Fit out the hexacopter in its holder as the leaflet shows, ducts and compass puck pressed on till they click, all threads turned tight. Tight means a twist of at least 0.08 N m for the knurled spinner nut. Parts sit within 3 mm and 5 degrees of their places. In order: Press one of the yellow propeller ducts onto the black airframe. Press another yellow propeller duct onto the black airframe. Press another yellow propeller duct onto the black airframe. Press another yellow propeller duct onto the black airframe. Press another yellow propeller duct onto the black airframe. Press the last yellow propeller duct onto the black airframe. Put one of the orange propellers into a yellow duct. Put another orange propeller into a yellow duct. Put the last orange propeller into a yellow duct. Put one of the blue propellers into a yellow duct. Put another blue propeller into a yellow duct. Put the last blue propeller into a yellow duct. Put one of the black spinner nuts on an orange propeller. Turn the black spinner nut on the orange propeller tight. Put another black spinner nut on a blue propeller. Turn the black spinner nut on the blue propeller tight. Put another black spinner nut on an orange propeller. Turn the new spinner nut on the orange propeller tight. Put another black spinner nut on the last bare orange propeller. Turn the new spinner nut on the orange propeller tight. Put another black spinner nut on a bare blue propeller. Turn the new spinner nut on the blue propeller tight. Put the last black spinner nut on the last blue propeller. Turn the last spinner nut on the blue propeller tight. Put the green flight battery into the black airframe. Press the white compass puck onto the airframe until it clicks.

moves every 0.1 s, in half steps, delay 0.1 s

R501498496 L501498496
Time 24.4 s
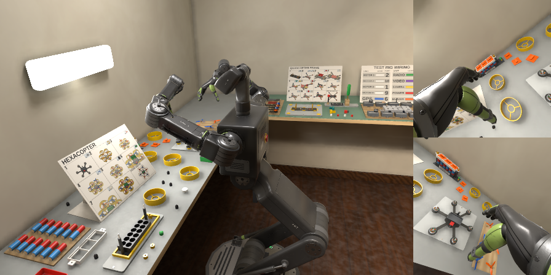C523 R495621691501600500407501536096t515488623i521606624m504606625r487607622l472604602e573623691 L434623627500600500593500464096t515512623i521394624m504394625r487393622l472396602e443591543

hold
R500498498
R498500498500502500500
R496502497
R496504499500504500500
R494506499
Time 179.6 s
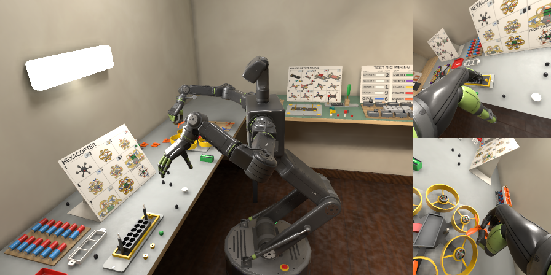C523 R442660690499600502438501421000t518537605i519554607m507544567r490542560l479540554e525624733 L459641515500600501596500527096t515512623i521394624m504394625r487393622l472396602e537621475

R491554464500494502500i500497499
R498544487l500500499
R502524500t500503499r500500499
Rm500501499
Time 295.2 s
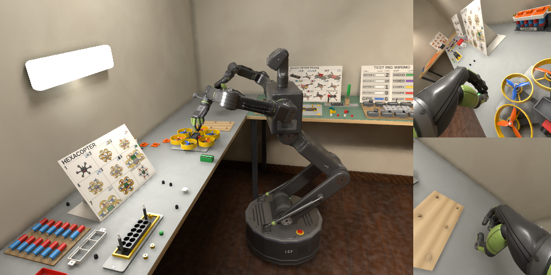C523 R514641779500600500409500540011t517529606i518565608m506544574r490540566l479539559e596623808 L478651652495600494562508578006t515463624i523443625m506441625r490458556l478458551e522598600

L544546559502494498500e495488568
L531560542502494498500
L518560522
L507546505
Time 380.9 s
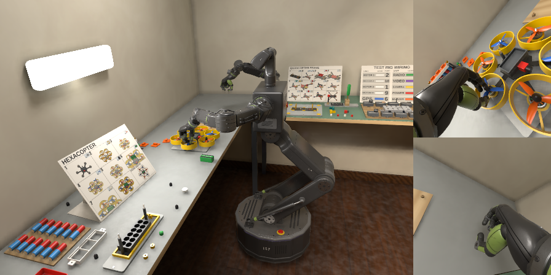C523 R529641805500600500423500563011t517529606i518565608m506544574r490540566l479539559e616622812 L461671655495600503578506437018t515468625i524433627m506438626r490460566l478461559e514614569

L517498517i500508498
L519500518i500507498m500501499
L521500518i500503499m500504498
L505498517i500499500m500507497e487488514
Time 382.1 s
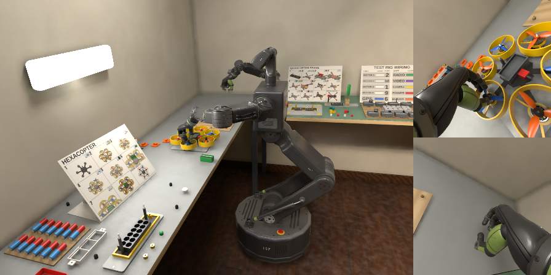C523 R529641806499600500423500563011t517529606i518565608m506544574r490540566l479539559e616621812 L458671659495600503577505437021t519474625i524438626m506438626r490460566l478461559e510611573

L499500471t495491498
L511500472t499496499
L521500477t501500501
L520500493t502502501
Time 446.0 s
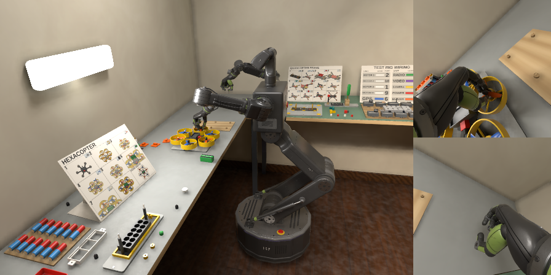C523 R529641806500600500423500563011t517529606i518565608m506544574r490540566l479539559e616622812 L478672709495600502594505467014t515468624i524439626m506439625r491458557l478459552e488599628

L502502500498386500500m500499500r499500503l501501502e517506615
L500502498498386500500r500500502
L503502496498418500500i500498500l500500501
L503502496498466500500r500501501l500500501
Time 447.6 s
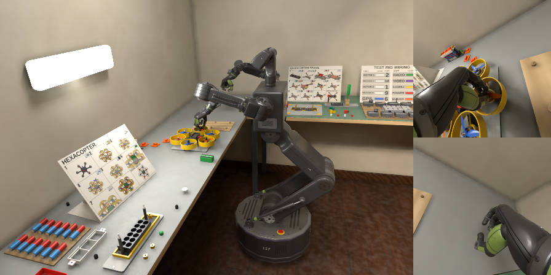C523 R529641806500600500423500563011t517529606i518565608m506544574r490540566l479539559e616622812 L478672709495600500600505500008t515467624i524444626m506444625r490460566l478461559e490597642

L503498496502614498500t502483495i498505497m500506497e499508384
L501496496504602501500t501486496r500500497l501499497
L501496496504586501500i499507497m500506497r500500497
L501496496502572498500t499488496i499508497l500500498e512488459
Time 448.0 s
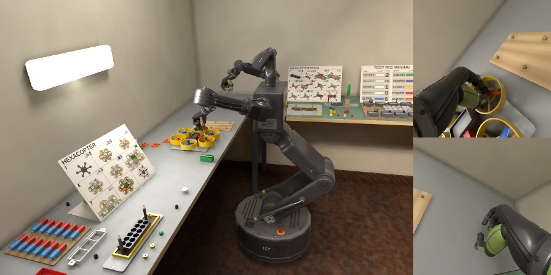C523 R529641806500600500423500563011t517529606i518565608m506544574r490540566l479539559e616622812 L478673709497600504564505423004t518462624i524442626m506445624r490460562l479460556e490599616

L498496498502544500500t497488496i498509497m499505498r500500497l500500498
hold
Lt495489496r500500497l500499498
hold
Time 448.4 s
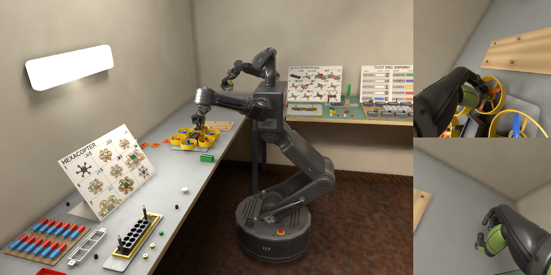C523 R529641806500600500423500563011t517529606i518565608m506544574r490540566l479539559e616622812 L478673709498600505548506413003t518462624i524442626m505446624r491460559l479460554e491597614

Lt495488496r499499498l500499498
hold
L501494496t494489496r500499499l500499498
hold
Lt494489495r500499499
hold
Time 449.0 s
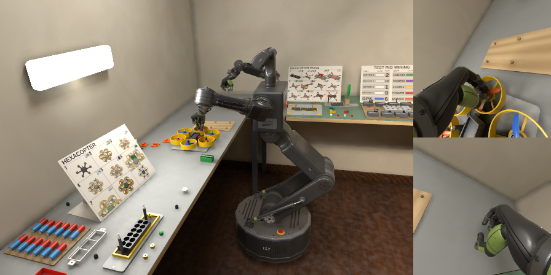C523 R529641806500600500423500563011t517529606i518565608m506544574r490540566l479539559e616622812 L478672709498600505548506413004t517462624i524442626m505446624r490459557l478458551e491597613

hold
hold
L499496496500498500500t498494498i499505498m500502499
L497496495500490500500t505501501i500501500m500499500
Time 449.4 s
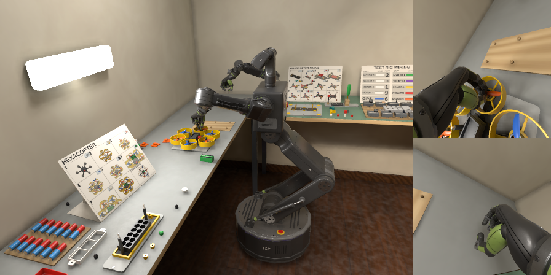C523 R529641806500600500423500563011t517529606i518565608m506544574r490540566l479539559e616622812 L478672709498600505549506413003t512462623i524442626m505446624r490458556l478458551e491597613

L501496496498458500500t505503501i500498500m500497500e491516515
L503496496498424500500t503504500i500497499m500495500
L502496498500402502500i499497499
L504496503500390502500
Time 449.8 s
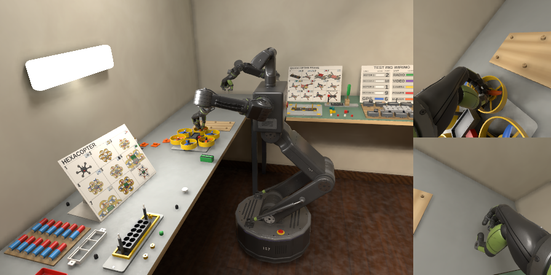C523 R529641806500600500423500563011t517529606i518565608m506544574r490540566l479539559e616622812 L478672708497600503579505439010t516465624i524438626m505442624r490458556l478458551e489599617

L504498503500386502500m500498500r500500501l500500501e503490625
L504502501498384502500t500501500m500497501r500500503l500502504
L504502501498382502500r500500503e516506619
L502500500498384500500l501501502
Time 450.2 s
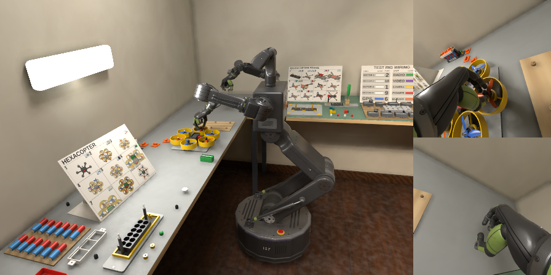C523 R529641806500600500423500563011t517529606i518565608m506544574r490540566l479539559e616622812 L478672709495600499598505521014t516467624i523437625m505439624r490458558l478459553e489598641

L502500500498420500500r500501502l501500501e517512570
L502500498498468500500
L503500496t500502501i501501500m501499500r500501504l500501503
Lt500498500i500503500m501501500r500501505l500501504
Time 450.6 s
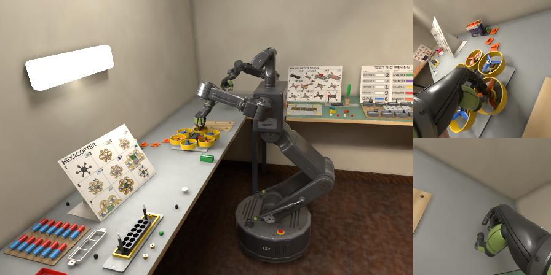C523 R529641806500600500423500563011t517529606i518565608m506544574r490540566l479539559e616622812 L478672709496600496577506564015t516467624i523437625m505439625r490459561l479460555e492600656

Lt499501501i500501500m501499501r500500505l500501504
Lr500500502
Lt500502501m500499500r500500501
L500500500
Lt501502500
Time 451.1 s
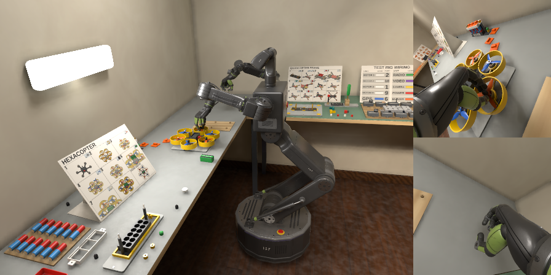C523 R529641806500600500423500563011t517529606i518565608m506544574r490540566l479539559e616622812 L478672709496600496577506563015t514468625i523438625m506438625r490460566l478461560e492600656

hold
Li501500500
hold
Lt502502500
hold
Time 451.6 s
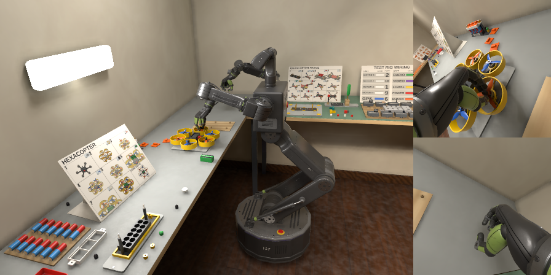C523 R529641806500600500423500563011t517529606i518565608m506544574r490540566l479539559e616622812 L478672709496600496577506563016t514469624i524437626m506438625r490460566l478461560e492600656

Lt501497501m500505500
L500500500
L500500500502502500500t501496500m500505500
L500500500502504500500t501493500i500501500m500505500
L498500498500518500500m500505500
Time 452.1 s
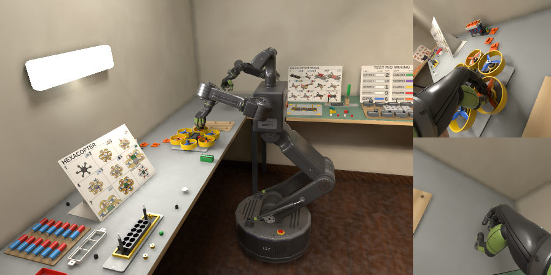C523 R529641806500600500423500563011t517529606i518565608m506544574r490540566l479539559e616622812 L479672709496600496578505562011t514465625i524437626m507443626r490460566l478461560e492600656

L498502498500558500500t501494500m500506500
L498502498502594500500t502495498i500503499m500501499
L498502498502610498500t502490497i499505499m499503498r500500499l500500499
L500502498502616498500t502484494i499508498m499505497r500500497l501500497
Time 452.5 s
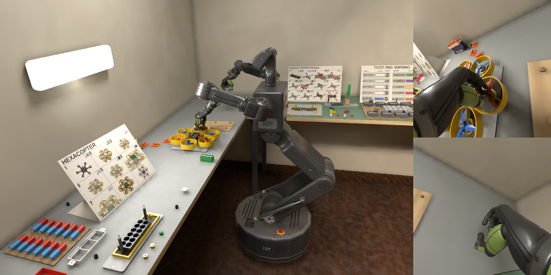C523 R529641806500600500423500563011t517529606i518565608m506544574r490540566l479539559e616622812 L478672709495600499598505518009t514465625i524437626m507446625r490460566l478461560e491597647

L500500498502616500500t503482494i499509497
L502500498502612500500m500505498r500500497l501499497e500508390
L502500498502598500500i499510497r500500497l501499497
L502500498502584498500m500502499r500500497e509500439
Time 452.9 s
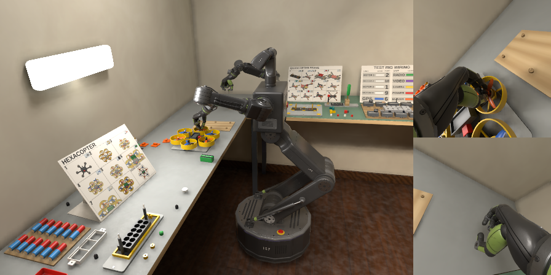C523 R529641805500600500423500563011t517529606i518565608m506544574r490540566l479539559e616622812 L478672709496600503579505438003t513462624i524439625m506449624r490460562l479461556e489597623

L502500500502570498500r500500497l500500498e511488465
L502498502502540498500
Li498509497r500499497l500500498
hold
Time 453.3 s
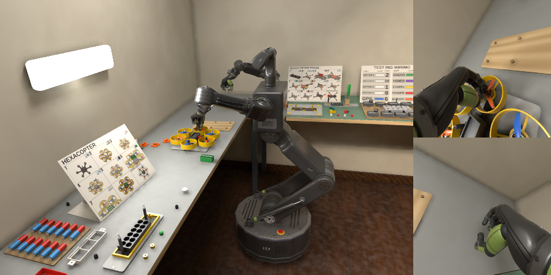C523 R529641806500600500423500563011t517529606i518565608m506544574r490540566l479539559e616622812 L478672708498600505548505413000t513460624i524439625m506451623r491460559l479460553e491596614

hold
L504500501500498500500t503491497i499506498m500499500
L502500500500488500500t501498499i500501499m500499500r500500501
L504500501500456500500t500502500i500498500m500499500l500500501e489522514
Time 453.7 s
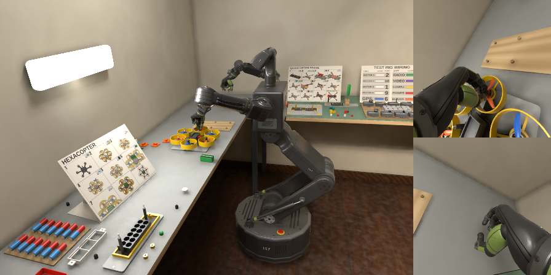C523 R529641806500600500423500563011t517529606i518565608m506544574r490540566l479539559e616622812 L478672708498600505550505413001t513460624i523439625m506450623r491459557l479460552e491596614

L504498501500422500500t500503500i500496500m500496500
L504496503500402500500t501507500i500494500m500491500r500500501l500500501
L503496505500390502500t502507500m500488502r500500502l500501503
L502498502498384502500i500501500m501488502l500501504
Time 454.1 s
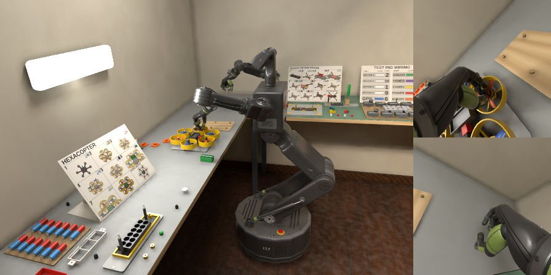C523 R529641806500600500423500563011t517529606i518565608m506544574r490540566l479539559e616622812 L478672709496600503590505456012t513466624i523434625m506444623r491459559l479460553e489598623

L502500500498380502500t501502500i500504500m501494502r499500502e511500626
L502500500498382502500m500500501r499500502e520500620
L502500500498384502500t502497500i500499500m500500501r500501505l500500503
L502500500498416502500t503491498i500502499m500502499r500500503l501499501
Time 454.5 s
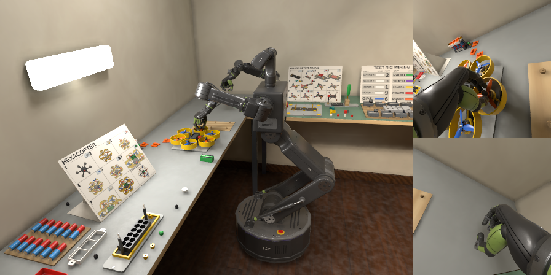C523 R529641806500600500423500563011t517529606i518565608m506544574r490540566l479539559e616622812 L478672710496600498591505541018t513469624i524436625m506437625r490459562l478461557e490598648

L502500498498464502500t503486497i499505499m500505498r500499499l501499498
Lt503487496i499506498r500500497
Li499506499m500504499r500500497
Li500505499r500500497l500500498
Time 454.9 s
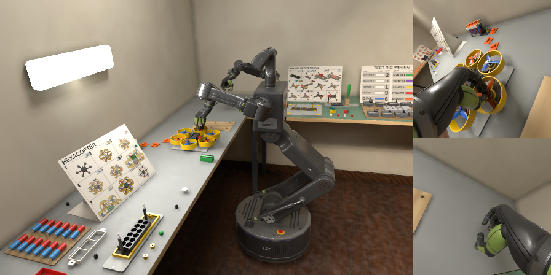C523 R529641806500600500423500563011t517529606i518565608m506544574r490540566l479539559e616622812 L479672710496600496578506563009t513463623i523437625m506441624r490459562l479460556e492600656

Lt502491497l500500498
Lt503490497m500502499r500499497l500499498
L496498499502502500500l500499498
L496498499502506500500i499504498r500499498l500499498
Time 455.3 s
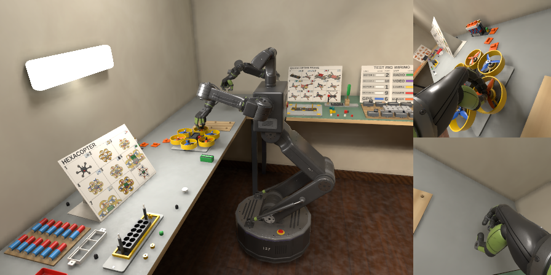C523 R529641806500600500423500563011t517529606i518565608m506544574r490540566l479539559e616622812 L479672710496600496578505562007t513462622i523438625m506442623r490459558l479459553e492600656

L496500497500536500500i499505499r500499498l500499498
L496500497500576500500
L496500497502604500500
L496500497502614500500e489480398
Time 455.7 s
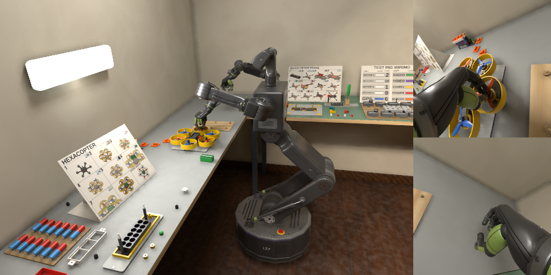C523 R529641806500600500423500563011t517529606i518565608m506544574r490540566l479539559e616622812 L479672710495600497596505528006t513462623i523439625m506443623r490458556l478459551e491598650

L498500498502594500500
L500500500502562500500t501489497r499499499
L500500502502544500500
L500500502502540500500
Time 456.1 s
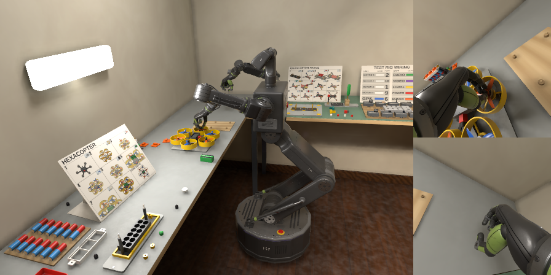C523 R529641806500600500423500563011t517529606i518565608m506544574r490540566l479539559e616622812 L479672709495600502593505465005t514461623i523439625m506444623r490457556l478458551e489596630

L500500502502540500500
L500500502502540498500t501490497i500506498
L502500502500552498500
L502500502500568498500e505502450
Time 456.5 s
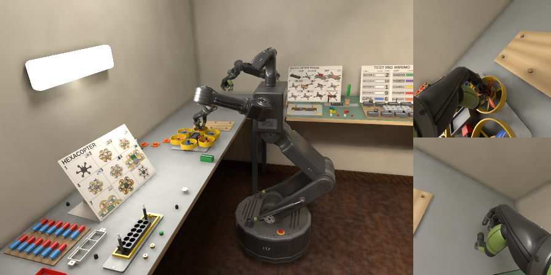C523 R529641805500600500423500563011t517529606i518565608m506544574r490540566l479539559e616622812 L478672709496600503581505441006t514461623i522438625m506443623r490457556l478458551e489597623

L502502500502576498500e512486459
L502500500502554500500
L504500503502520500500
hold
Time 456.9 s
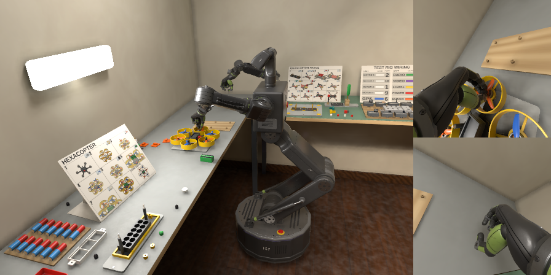C523 R529641805500600500423500563011t517529606i518565608m506544574r490540566l479539559e616622812 L478672709497600504549505413005t513461623i523439625m506444622r490457556l478458551e491595615

hold
L504498503500498498500t501491497i500505499m500501501
L502498500500490498500t501496499i500502499m500500501
L504498501500458500500t500501500i500499500m500499500e490522512
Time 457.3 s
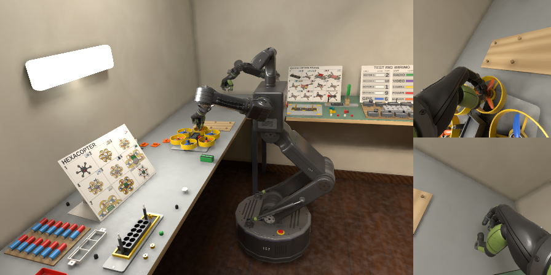C523 R529641806500600500423500563011t517529606i518565608m506544574r490540566l479539559e616622812 L478672709498600505551505414005t512461623i523440625m506444623r490457556l478458551e491595615

L504496503500422500500t500502500i500498500m500497499
L503496505500400500500m500498499
L503498505500390502500
L500498502500384502500i500502500
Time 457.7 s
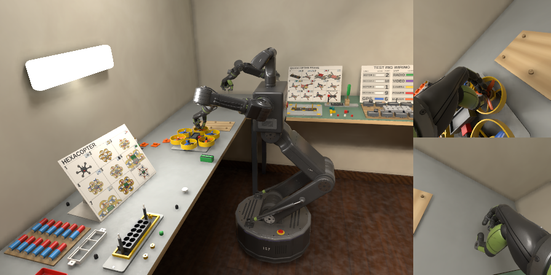C523 R529641806500600500423500563011t517529606i518565608m506544574r490540566l479539559e616622812 L478672709496600502590504456010t511464623i523438625m506441622r490457556l478458551e489598623

L500500502500382502500t502499500
L500500502498382502500e518506619
L500500502498384502500t504498500m500501500e524508610
L500500502498418502500t505498500
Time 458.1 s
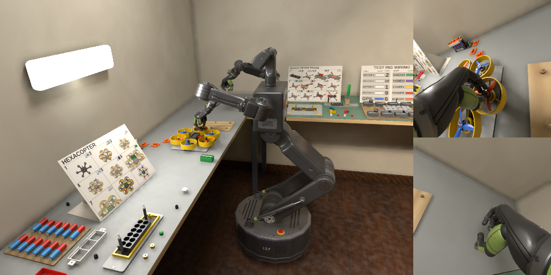C523 R529641806500600500423500563011t517529606i518565608m506544574r490540566l479539559e616622812 L478672710496600498591505541009t510464623i523440625m506441622r490457556l478458551e490598648

L500500498498462502500t505498500m500502500
Lt506498500
Lt506498500
Lt506498500
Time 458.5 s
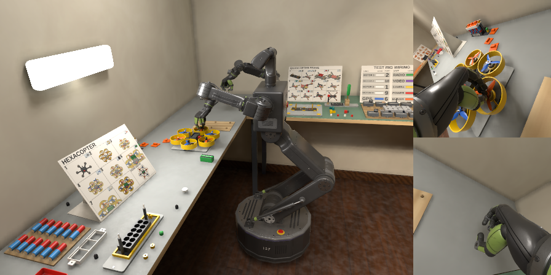C523 R529641806500600500423500563011t517529606i518565608m506544574r490540566l479539559e616622812 L478672710496600496577506563008t511464623i523440625m506442623r490457556l478458551e492600657

Lt508501501m500496503r500502505l501502504
L498500500t505502501i500503500r500503510l501503508
L498500500502502500500t504502501
Lt503501501i500499500m500501500
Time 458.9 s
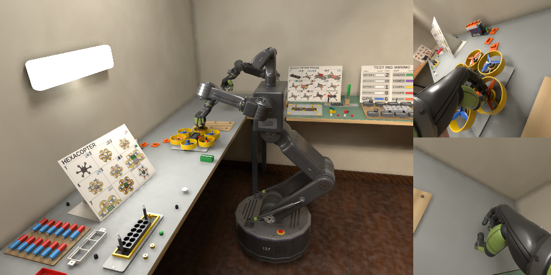C523 R529641806500600500423500563011t517529606i518565608m506544574r490540566l479539559e616622812 L478672710496600496578506563010t512464624i523440625m506439626r490460563l479461557e492600657

L498500500500504502500t504495499i500501499m500504498
L500500500500536502500t504489497i499504498m500506497r500499498l501499498
L500500500502578500500t505487496i499506498m500506498r500500497
L498500498502602498500r500500497l501500497
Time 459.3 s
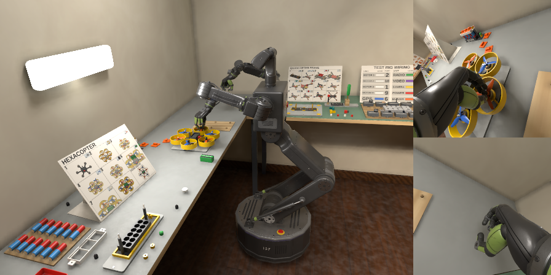C523 R529641806500600500423500563011t517529606i518565608m506544574r490540566l479539559e616622812 L478672710495600497589506546008t512463623i523439625m506442624r490460564l479461558e492598654

L498500498502612500500i499508498r500500497l501500497
L500500500502616500500t503488496m500502499r500500497
L502500502502616498500t501488496m500500499r500500497l500500498e497504387
L502500502502592500500t502487496m500501500r500499497l500500498
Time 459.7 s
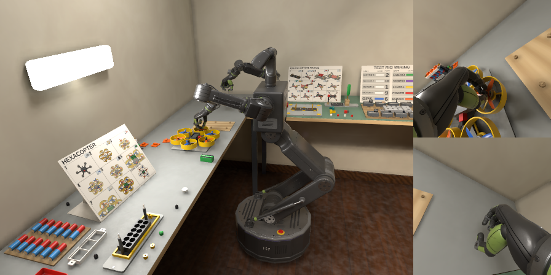C523 R529641805500600500423499563011t517529606i518565608m506544574r490540566l479539559e616622812 L478672709495600501593505464005t513462623i523440625m506445623r490460560l479461555e489596633

L504498503504554501500
L504498503502534500500t501488496i500508497m500499501r500499498l500499498
L505500505502528500500
L505500505502526498500
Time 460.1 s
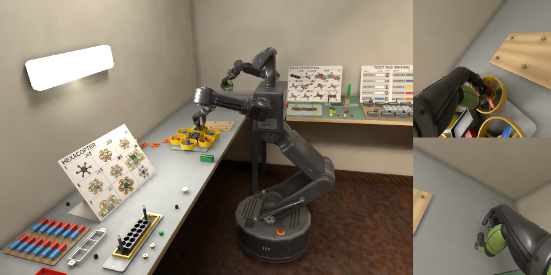C523 R529641805500600500423500563011t517529606i518565608m506544574r490540566l479539559e616622812 L478672709496600504570506429004t513462623i523440625m506446623r490459557l479460552e490597618

L505498505502528498500r500499499l500499499
L506498503500528500500e506492491
L506498503500528500500m500501499r500499499l500499499e507482495
L506498503500526498500
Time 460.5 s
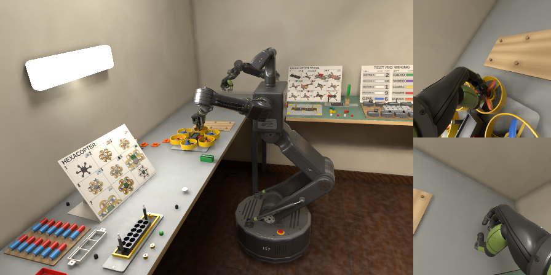C523 R529641805500600500423500563011t517529606i518565608m506544574r490540566l479539559e616622812 L478672709496600504556506418003t511461623i524441625m506445624r490458557l478459551e490597615

L506498503502516498500
hold
hold
L506498503500498500500t502494498i499504499
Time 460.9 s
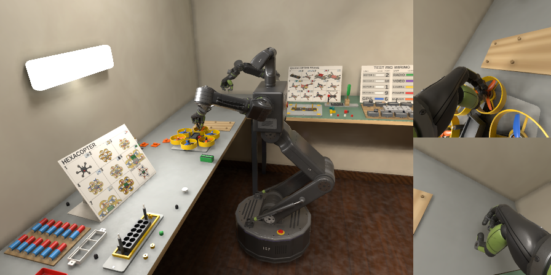C523 R529641806500600500423500563011t517529606i518565608m506544574r490540566l479539559e616622812 L478672709497600505549506413003t511461623i524441625m506446623r490458556l478459551e491595614

L504498501500490498500t500499500i500501500
L506498501500456498500t500502500i500498500m500498500e491518517
L506498503500420500500t500503500i500497500m500497500
L503496505500396502500
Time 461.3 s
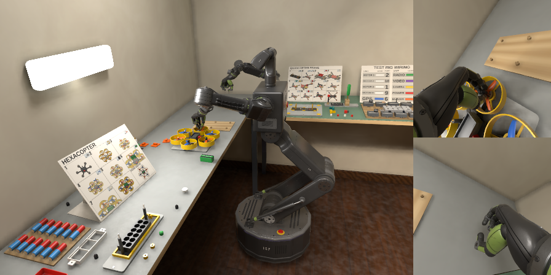C523 R529641806500600500423500563011t517529606i518565608m506544574r490540566l479539559e616622812 L478672709497600504567505426005t509462623i524440625m506444623r490458556l478459551e490597616

L503496505500388502500i500500499
L501498504500384502500t502500500i500501500m500499500
L500500502498382502500i500501500
L498500502498380502500t502499500e519508617
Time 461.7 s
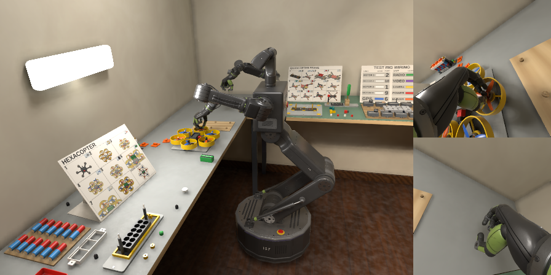C523 R529641806500600500423500563011t517529606i518565608m506544574r490540566l479539559e616622812 L478672710495600500600505500011t510466623i524439625m506441623r490458556l478459551e489597637

L498500500498386502500m500501500e524510602
L500500500498422502500t503498500
L502500498500468502500
Li500501500m500502499
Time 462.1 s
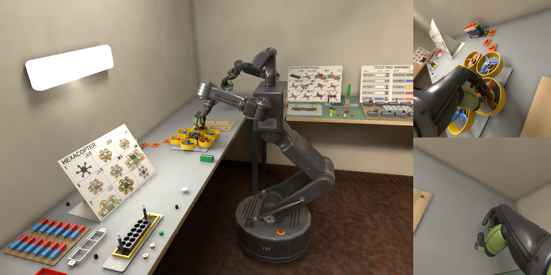C523 R529641806500600500423500563011t517529606i518565608m506544574r490540566l479539559e616622812 L478672711496600496578506562011t510465623i524439625m506441624r490458556l478459551e492599656

L501500496500498500500t504498499
hold
Lt503497499m500503498
hold
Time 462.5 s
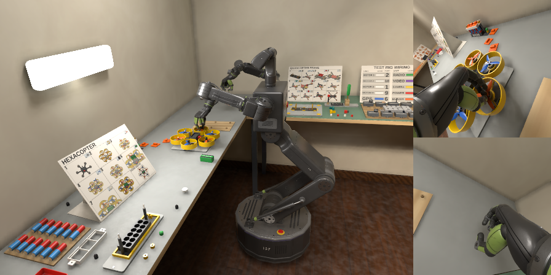C523 R529641806500600500423500563011t517529606i518565608m506544574r490540566l479539559e616622812 L478672710496600496577506563010t511466623i524440625m506441624r490458556l478459551e492599657

Lm500503499
Lt501497500
Lt504502501i500501501m500497501r500502507l501502506
Lt503503501i500502501m500496502r500502510l501502509
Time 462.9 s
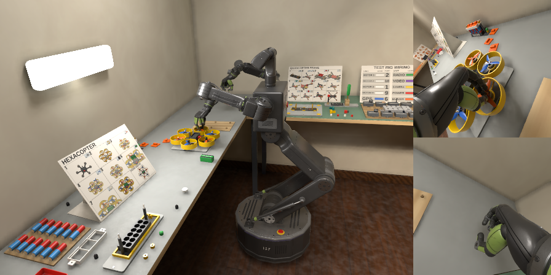C523 R529641806500600500423500563011t517529606i518565608m506544574r490540566l479539559e616622812 L478672710496600496577506563009t512465623i524441624m506441623r490458556l478459551e492600657

L502500498500502500500t502503501i500503501
L502500498500504500500t501503501i500504500
L500500498500508500500i500505500
L501498496500540500500i500506500
